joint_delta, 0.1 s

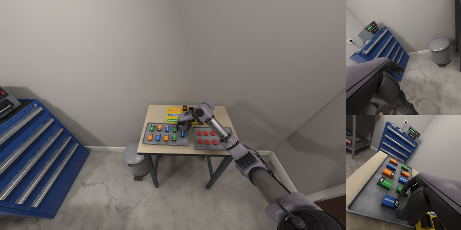R joints 23 41 95 62 -83 -24, 550 -430 42, 0 5 -100, 84 53 3, 20, tips 15 22 124, 23 71 126, 5 43 74, -11 40 66, -27 38 59. L joints -5 11 132 8 -90 8, 415 301 -8, 0 0 -100, -100 0 0, 96, tips 15 12 123, 26 -105 124, 5 -106 125, -16 -106 122, -40 -102 103. Torso joints 388. Base. Head -41 45. Camera 221 -54 655, 53 -47 -70, -66 -75 0

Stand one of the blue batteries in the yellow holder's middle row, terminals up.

R493493489498509482501t500500500i500500500m500500500r500500500l500499499 L500499500500500500500 B500500500
